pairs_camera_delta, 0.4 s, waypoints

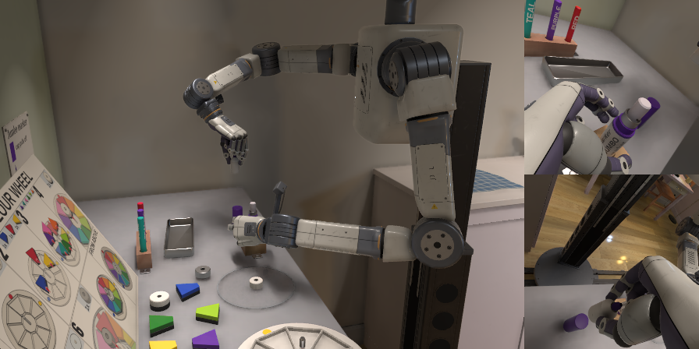R -82 -42 1314, 0 95 30, 94 10 -33, 10, tips 16 30 125, 16 65 125, 7 45 63, -10 43 56, -22 42 51. L -25 140 1204, 13 15 98, 99 4 -14, 51, tips 15 -14 124, 23 -79 125, 6 -80 125, -10 -41 66, -22 -39 60. Camera 568, 0 -95 -30

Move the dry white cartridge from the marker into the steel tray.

R: position x=-9 y=-10 z=+24 rotation rx=-0.3 ry=+16.8 rz=+5.2 grip=-10 thumb thumb_x=+2 thumb_y=+18 thumb_z=-5 index index_x=+2 index_y=-17 index_z=-5 middle middle_x=+0 middle_y=-1 middle_z=+1 ring ring_x=+0 ring_y=-1 ring_z=+0 little little_x=+1 little_y=+0 little_z=+0 | L: position x=+0 y=-2 z=-2 grip=+1 thumb thumb_x=+0 thumb_y=+0 thumb_z=+0 index index_x=+0 index_y=+0 index_z=+0 middle middle_x=+0 middle_y=-1 middle_z=+0 ring ring_x=+0 ring_y=+0 ring_z=-1 little little_x=+0 little_y=+0 little_z=+0
